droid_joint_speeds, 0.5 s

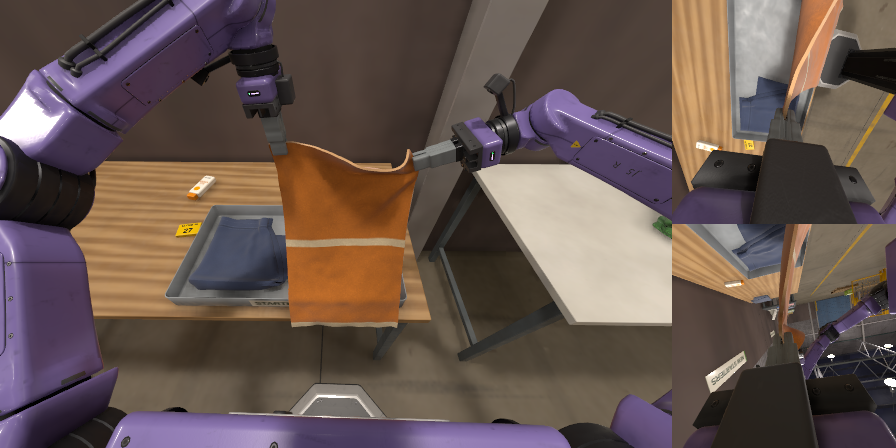R joints 130 59 58 93 16 -77 128, 513 -150 396, -1 93 -37, -100 0 3, 3. L joints 122 26 89 70 -7 -141 15, 522 121 417, -3 -8 -100, -100 0 3, 3. Torso joints 732. Base. Camera 128 2 645, 66 2 -75, 3 -100 0

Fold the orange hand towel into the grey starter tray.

[-0.38, -0.28, 0.10, -0.46, 0.06, -0.04, -0.37, 1.00, -0.32, -0.15, 0.20, -0.29, -0.64, 0.24, -0.41, 1.00, -0.001, 0.000, 0.000, 0.000]
